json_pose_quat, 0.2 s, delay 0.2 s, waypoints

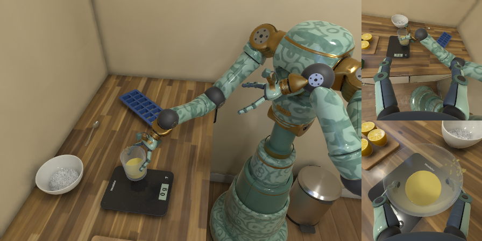R 593 -172 114, 77 0 -63, 2 -100 1, 69, tips 0 -38 97, 0 41 97. L 339 6 363, 46 -71 -53, -78 -61 14, 83, tips 0 50 96, 0 -49 97. Camera 778 318 757, -44 -59 -68, -80 60 0
{"right": {"position": [0.593, -0.172, 0.114], "rotation": [0.002, 0.904, 0.010, 0.428], "gripper": 0.069, "thumb": [0.000, -0.038, 0.097], "index": [0.000, 0.041, 0.097]}, "left": {"position": [0.339, 0.006, 0.363], "rotation": [0.265, 0.802, -0.350, 0.405], "gripper": 0.083, "thumb": [0.000, 0.050, 0.096], "index": [0.000, -0.049, 0.097]}}

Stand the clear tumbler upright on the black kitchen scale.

{"right": {"position": [0.621, -0.144, 0.081], "rotation": [-0.004, 0.904, 0.026, 0.427], "gripper": 0.054, "thumb": [0.000, -0.002, 0.090], "index": [0.000, -0.015, 0.074]}, "left": {"rotation": [0.265, 0.801, -0.351, 0.406]}}
